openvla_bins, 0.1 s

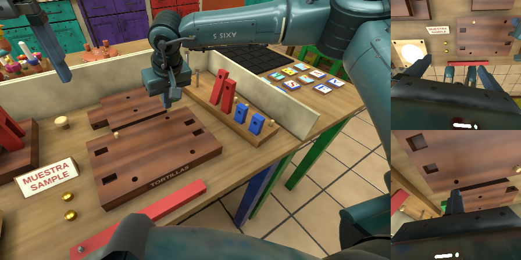R -81 -76 525, -13 52 85, -87 36 -35, 0. L -244 -70 248, 0 70 71, 96 -20 20, 110. Base. Head -16 46. Camera 414, 0 -70 -71

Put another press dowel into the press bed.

128 131 130 128 127 128 0 128 128 128 128 128 128 255 128 128 128 128 128
